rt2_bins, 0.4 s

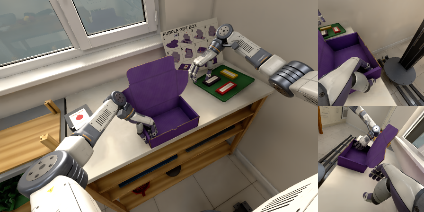R 631 -241 983, -17 13 -98, 21 97 10, 50, tips 15 14 125, 21 79 125, 4 79 125, -12 80 121, -28 82 109. L 499 123 876, -48 16 -86, 14 98 11, 4, tips 16 -39 123, 23 -58 125, 4 -57 124, -13 -55 120, -27 -56 109. Base. Camera 157 179 1440, 65 -24 -72, -43 -90 -9

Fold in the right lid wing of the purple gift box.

0 149 167 126 129 123 126 124 128 128 128 128 128 128 128 128 128 128 128 128 128 128 128 128 128 128 128 128 128 255 128 128 128 128 128 128 128 128 128 128 128 128 128 128 128 128 128 128
